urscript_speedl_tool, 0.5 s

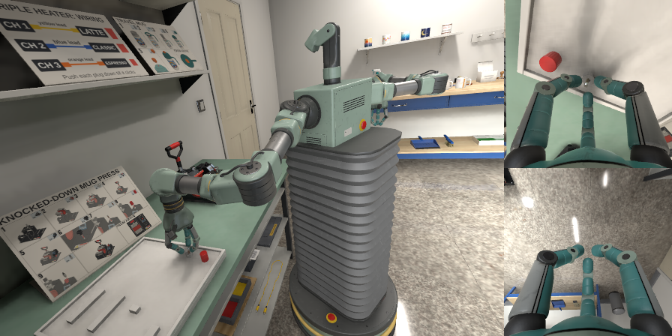R 700 394 1400, 0 100 0, -59 0 81, 14, tips 0 -15 147, 13 8 146, -13 7 146. L -290 496 617, 0 100 0, -80 0 -60, 23, tips 0 19 146, 17 -9 146, -17 -10 147. Base. Camera 1372, -6 38 92, 99 15 0

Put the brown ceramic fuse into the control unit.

speedl(in_tool([0.000, 0.000, 0.000, 0.00, 0.00, 0.00]), a=5) # right
rq_move(229) # right
set_thumb([0.000, 0.000, 0.000]) # right
set_index([0.000, 0.000, 0.000]) # right
set_middle([0.000, 0.000, 0.000]) # right
speedl(in_tool([0.000, 0.000, 0.000, 0.00, 0.00, 0.00]), a=5) # left
rq_move(229) # left
set_thumb([0.000, -0.008, 0.000]) # left
set_index([-0.009, 0.004, 0.000]) # left
set_middle([0.009, 0.004, 0.000]) # left
set_base([0.000, 0.000, 0.000])
